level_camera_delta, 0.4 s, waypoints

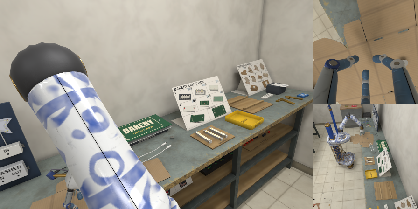R -318 514 446, -17 98 -5, 41 12 90, 39, tips 0 -27 146, 24 14 146, -24 14 146. Base. Camera 594, -4 36 93, 99 10 0

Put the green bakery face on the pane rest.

R567492607503564510500t500500500i500500500m500500500 B500500500
